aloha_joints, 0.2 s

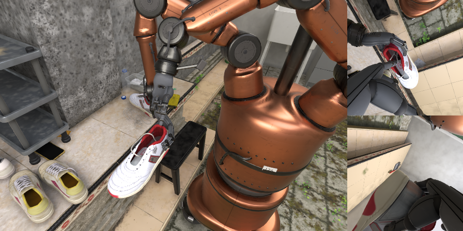R joints 58 43 -6 129 -99 -64 -85, 342 -306 280, 92 3 -39, -3 100 -1, 62, tips 12 0 105, 18 74 105, 4 73 106, -10 71 103. L joints -73 65 -16 75 -27 52 -71, 383 -264 437, 84 34 -44, 32 36 88, 73, tips 13 11 103, 22 -117 86, 4 -34 54, -8 -31 49. Torso joints 76. Camera 739 -44 779, -69 -36 -62, -49 87 5
[-1.273, 1.126, -0.278, 1.313, -0.474, 0.909, -1.244, 0.91, 0.013, 0.011, 0.103, 0.022, -0.117, 0.086, 0.004, -0.034, 0.054, -0.008, -0.031, 0.049, 1.010, 0.744, -0.098, 2.257, -1.735, -1.124, -1.487, 0.76, 0.012, 0.000, 0.105, 0.018, 0.074, 0.105, 0.004, 0.073, 0.106, -0.010, 0.071, 0.103, 0.076]

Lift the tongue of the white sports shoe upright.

[-1.281, 1.134, -0.275, 1.315, -0.492, 0.887, -1.259, 0.91, 0.013, 0.010, 0.103, 0.022, -0.116, 0.087, 0.004, -0.034, 0.054, -0.008, -0.031, 0.049, 1.013, 0.746, -0.097, 2.258, -1.735, -1.130, -1.493, 0.58, 0.010, 0.033, 0.104, 0.018, 0.047, 0.101, 0.003, 0.057, 0.102, -0.010, 0.063, 0.102, 0.076]
